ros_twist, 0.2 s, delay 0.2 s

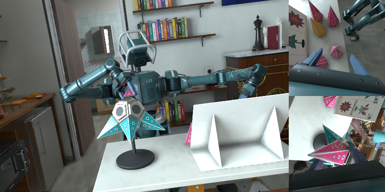R 470 -47 275, 52 37 -77, 53 57 63, 75. L 365 516 141, -2 -56 -83, -94 30 -17, 88. Base. Camera 1589 21 512, -98 0 -21, 2 99 -12

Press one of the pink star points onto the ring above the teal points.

right_twist: {linear: {x: 0.000, y: 0.000, z: 0.000}, angular: {x: 0.00, y: 0.00, z: 0.00}}
right_gripper: {position: 0.065}
left_twist: {linear: {x: 0.000, y: 0.002, z: -0.002}, angular: {x: -0.01, y: 0.02, z: 0.01}}
left_gripper: {position: 0.088}
cmd_vel: {linear: {x: 0.000, y: 0.000}, angular: {z: 0.00}}
